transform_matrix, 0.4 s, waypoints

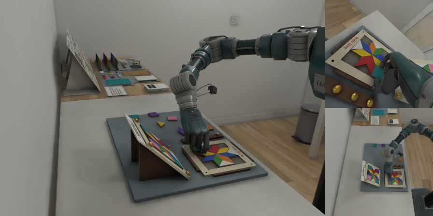R 462 -121 842, -3 -3 -100, 1 100 -4, 20, tips 17 22 107, 17 70 108, 7 45 65, -10 42 58, -22 41 53. Base. Camera 831 564 1287, -31 -88 -37, -94 33 2
matrix: -0.999 0.010 -0.030 0.462 0.011 0.999 -0.035 -0.121 0.030 -0.035 -0.999 0.842; gripper: 0.020; thumb: 0.017 0.022 0.107; index: 0.017 0.070 0.108; middle: 0.007 0.045 0.065; ring: -0.010 0.042 0.058; little: -0.022 0.041 0.053
base: 0.000 0.000 0.000

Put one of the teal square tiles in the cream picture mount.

matrix: -1.000 0.010 -0.029 0.462 0.011 0.999 -0.035 -0.121 0.029 -0.035 -0.999 0.842; thumb: 0.017 0.021 0.107; index: 0.017 0.069 0.108; little: -0.021 0.041 0.052
